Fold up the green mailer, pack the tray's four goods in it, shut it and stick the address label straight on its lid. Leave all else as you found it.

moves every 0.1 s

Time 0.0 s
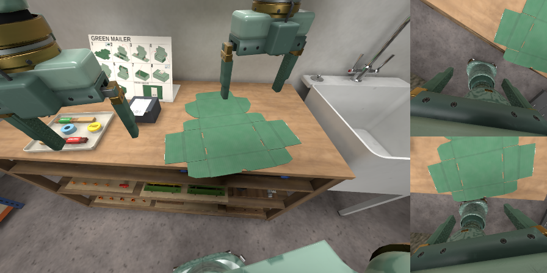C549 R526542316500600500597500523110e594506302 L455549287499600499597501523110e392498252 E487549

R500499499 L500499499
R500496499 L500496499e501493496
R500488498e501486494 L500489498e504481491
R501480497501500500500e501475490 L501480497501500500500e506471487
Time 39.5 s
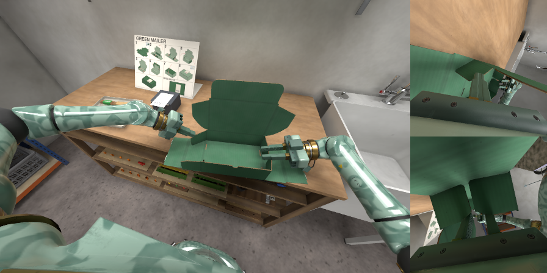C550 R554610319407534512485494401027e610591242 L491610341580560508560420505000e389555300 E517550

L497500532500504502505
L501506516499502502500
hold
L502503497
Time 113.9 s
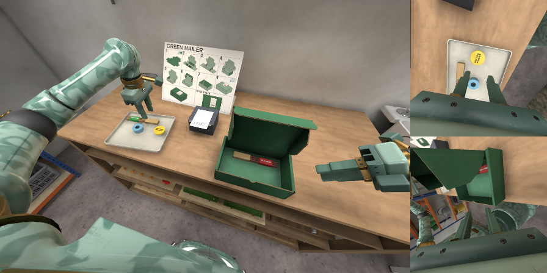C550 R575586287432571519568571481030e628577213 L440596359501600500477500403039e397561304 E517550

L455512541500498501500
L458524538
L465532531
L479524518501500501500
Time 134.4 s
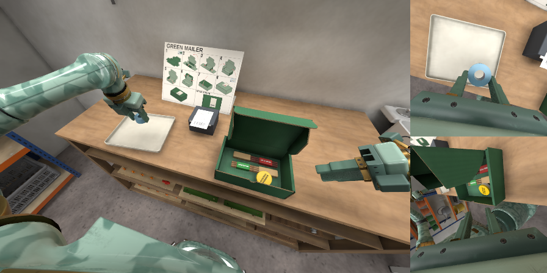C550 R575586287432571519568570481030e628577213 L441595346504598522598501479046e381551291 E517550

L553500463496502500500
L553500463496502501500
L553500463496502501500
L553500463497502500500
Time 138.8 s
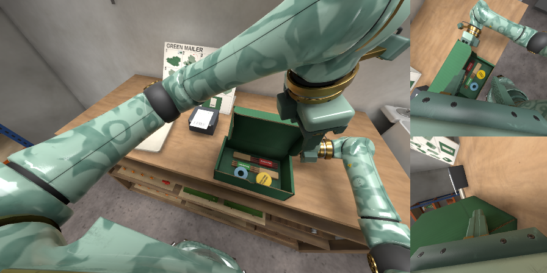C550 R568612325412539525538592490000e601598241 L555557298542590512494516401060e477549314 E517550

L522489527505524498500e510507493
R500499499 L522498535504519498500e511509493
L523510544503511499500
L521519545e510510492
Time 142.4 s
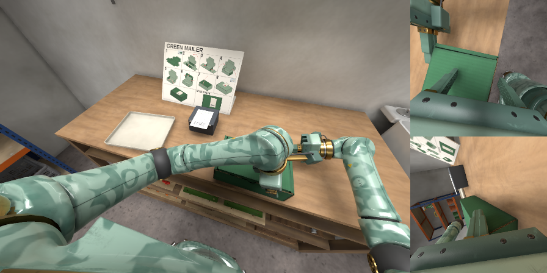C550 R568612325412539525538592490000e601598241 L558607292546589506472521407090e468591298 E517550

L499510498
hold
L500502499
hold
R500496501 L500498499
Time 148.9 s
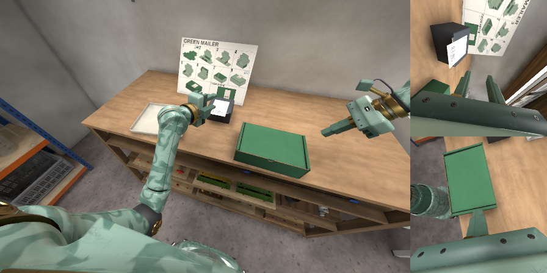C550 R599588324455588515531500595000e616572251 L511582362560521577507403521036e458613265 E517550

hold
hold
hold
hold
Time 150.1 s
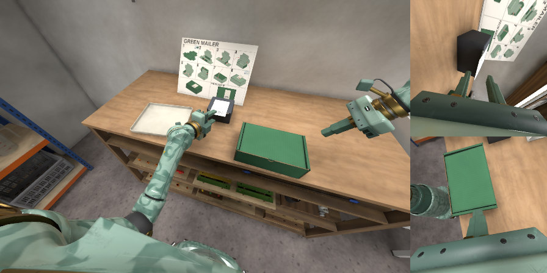C550 R599588324455588515531500595000e616572251 L512604365559521578507403521036e453616259 E517550

hold
L506501508
L511502515
L512503516
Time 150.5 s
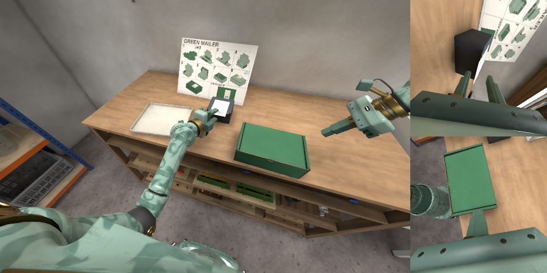C550 R599588324455588515531500595000e616572251 L515605369559521578507403522036e455615262 E517550

L510503513
L505501507
L501500502
hold
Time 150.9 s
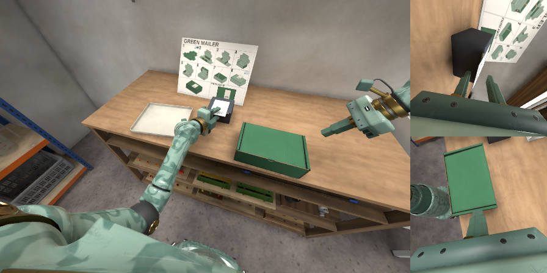C550 R599588324455588515531500595000e616572251 L517606372559521578507403522036e457614266 E517550

L500499500500500500464
hold
hold
hold
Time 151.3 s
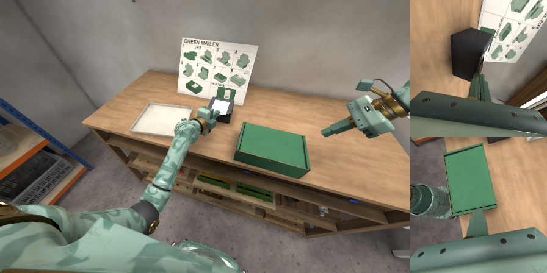C550 R599588324455588515531500595000e616572251 L517605372559521578506403521000e457614266 E517550

L499500499500500500500
hold
hold
L499494496
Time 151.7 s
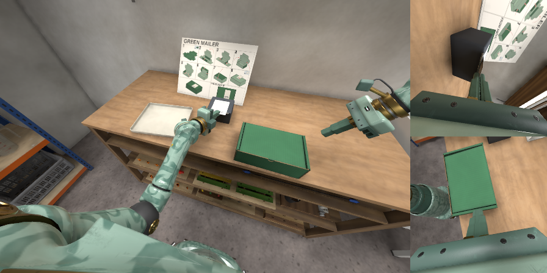C550 R599588324455588515531500595000e616572251 L517605372559521578506402521000e456614266 E517550

L498485493
L498469489
L502458487
L514465480e515497496
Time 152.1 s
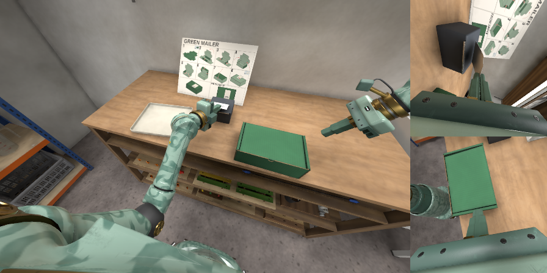C550 R599588324455588515531500595000e617572251 L517592368559521578506403521000e461613265 E517550

L526477472e507500493
L532488467e501502492
L535495466e500502492
L536499465500501500500e500502494
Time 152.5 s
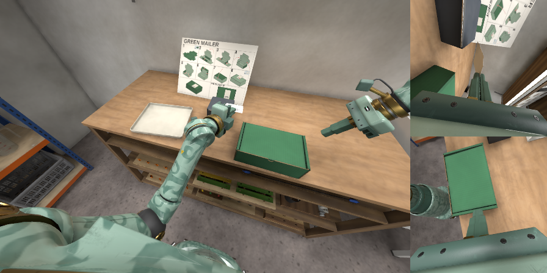C550 R599588324455588515531500595000e616572251 L531588354559521578506403522000e463613261 E517550

L537499465e500501497
L537499465500501500500e502499500
L536499466499501500500e504498502
L536499465499502500500e505497505
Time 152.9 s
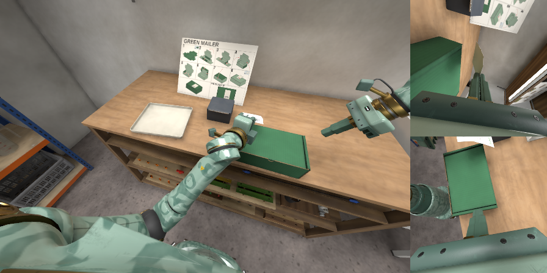C550 R599588324455588515531500595000e616572251 L545587340560522577507403522000e464613260 E517550

L536500465e507496508
L535501466e509495509
L535504466e511494511
L535507467500501500500e512493512
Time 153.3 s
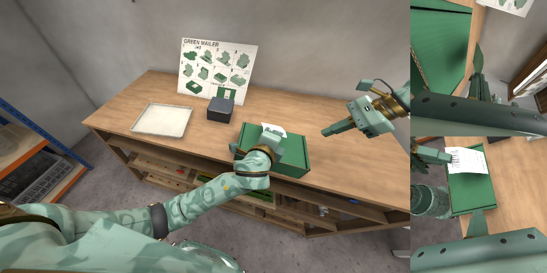C550 R599588324455588515531500595000e616572251 L563588323561522576507403522000e468611264 E517550

L532511470e512492511
L519508481e507495507
hold
hold
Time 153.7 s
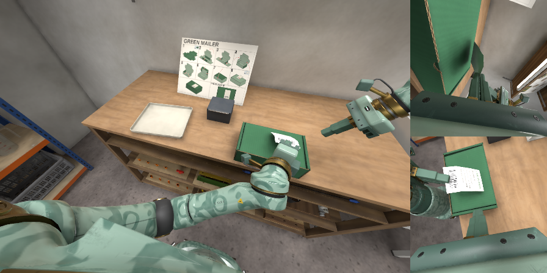C550 R599588324455588515531500595000e616572251 L570591317561522576507403522000e471609267 E517550

hold
hold
hold
R482507508 L499511500496501502500
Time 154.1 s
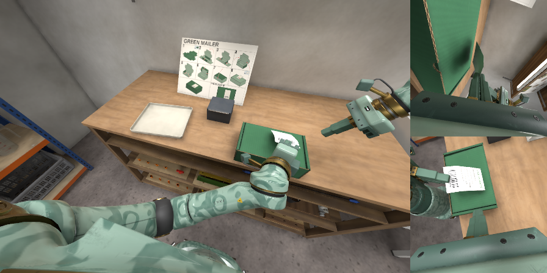C550 R599588324455588515532500595000e616572251 L570592317561523576508403523000e471609267 E517550

R465514516 L498522500492500503500
R458518519 L497524500492500502500e497501500
R459518517 L498519498493500502500e497500504
R460519516 L499514498495500502500
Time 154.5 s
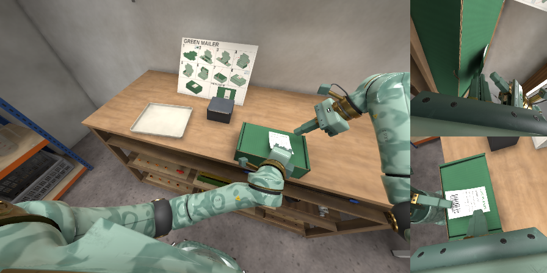C550 R581596332455588514531500595000e607578258 L569601317560534572511407534000e470610266 E517550

R462520514e471517513 L500510499497500501500
R477518508 L500505500
R492517503500501500500
R500516500
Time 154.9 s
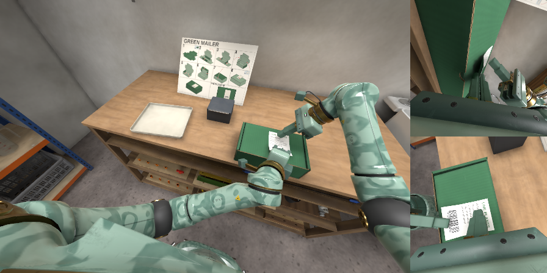C550 R573604335455588515532500595000e598584261 L570603317560535572512407535000e470610266 E517550

R500514499
R500507499
R500505499
hold
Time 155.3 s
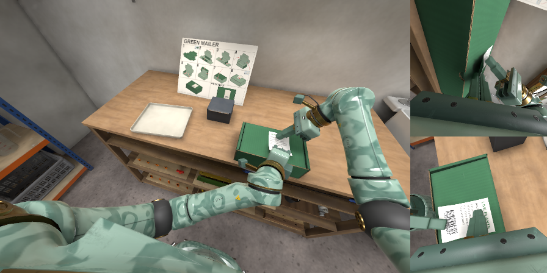C550 R573606335455588515532500595000e598586260 L570603317560535572512407535000e470610267 E517550

hold
L499498500500500500514
L499496500
hold
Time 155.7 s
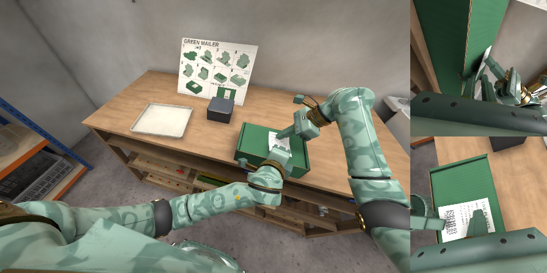C550 R573606335455588515532500595000e598586260 L569602317560535572512407535014e470610267 E517550

L499498498
L492494489
R500504500 L482490483500500500526
R500499500 L469489493e482510483
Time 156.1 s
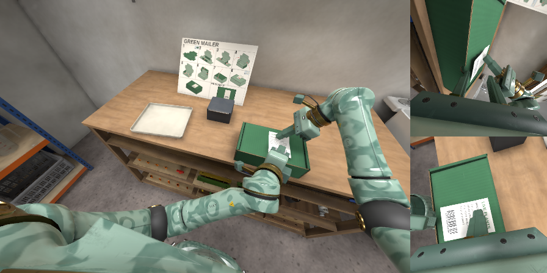C550 R573606335455588515532500595000e598586260 L564599312561535572512407535040e467612263 E517550

R499494498500500499528 L459490508e475510488
R496487490 L454488516e474509489
R493484479500500500500 L452486516e473506493
R491488471 L452486516e470504501
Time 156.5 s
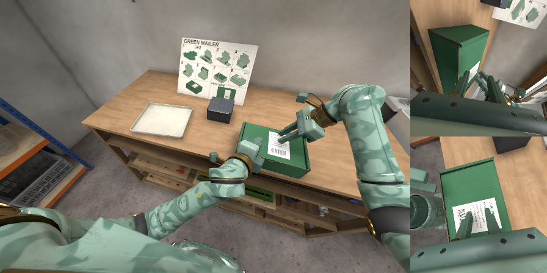C550 R571601329456588516532499595028e601585257 L544594318561535571512407535040e456616258 E517550

R490494470 L456488515e471502507
R492505477 L472493511
R496514488 L490497504
R499517496
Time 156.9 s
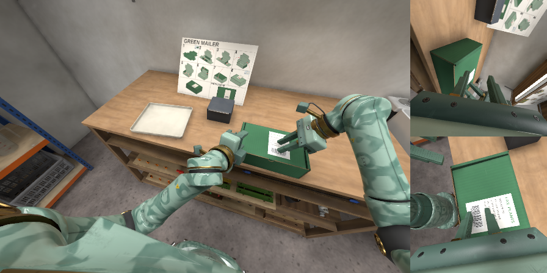C550 R568605321456588516532499595028e604589250 L534592322560535572512407535040e448616260 E517550

R500515499e492509497
R500508499e494506498 L500500500
hold
hold
hold
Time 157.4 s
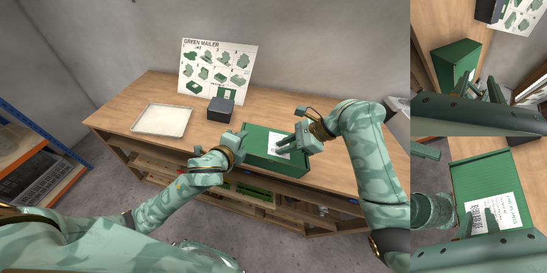C550 R568607322455588516532499595028e602592249 L534592322560535572512407535040e448616260 E517550

hold
hold
L500500500
L500501500
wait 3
R500496499
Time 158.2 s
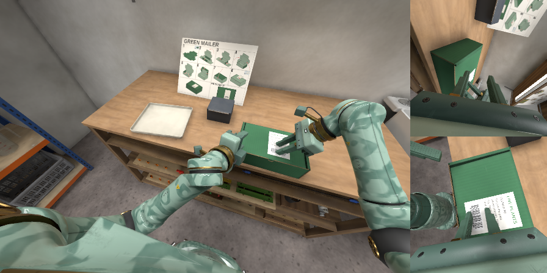C550 R568607322455588516532499595028e602592249 L534592322560535572512407535040e448616260 E517550

R501486499499500500532
R507470497
R516461493
R525463488e526473496
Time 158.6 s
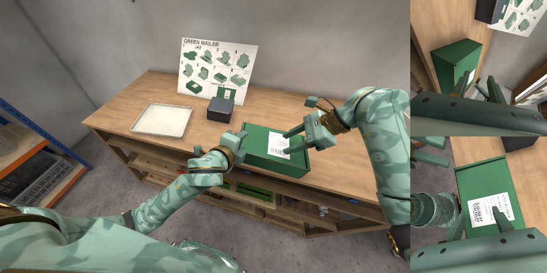C550 R572596320456588516532499595060e609584250 L534592322560535572512407535040e448616260 E517550

R532470484e525477489
R536476482e525480483
R539481480e524481480
R539482479e523481478
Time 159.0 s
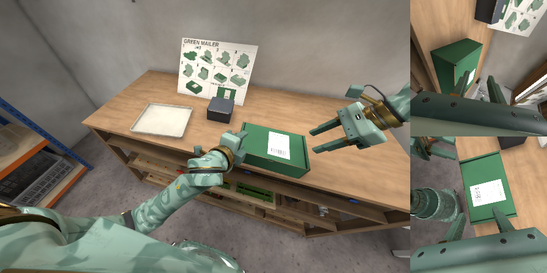C550 R587585313455588516532500595060e620575243 L534592322560535572512407535040e448616260 E517550

R537483480e520481480
R522490488
R507496496
hold
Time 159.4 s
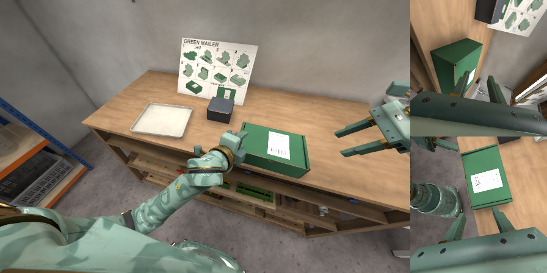C550 R597581307455588516532500595060e625570237 L534592322560535572512407535040e448616260 E517550

hold
hold
hold
hold
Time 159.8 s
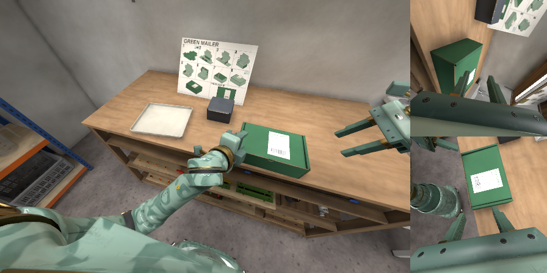C550 R597581307455588515532500595060e625570237 L534592322560535572512407535040e448616260 E517550

hold
hold
hold
hold
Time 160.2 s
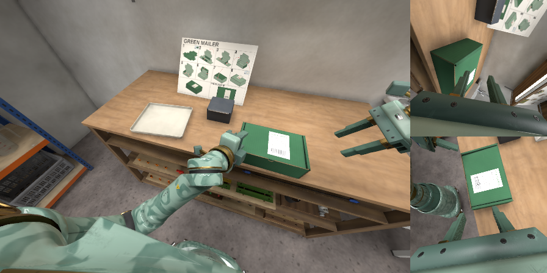C550 R597581307455588515532500595060e625570237 L534592322560535572512407535040e448616260 E517550

done
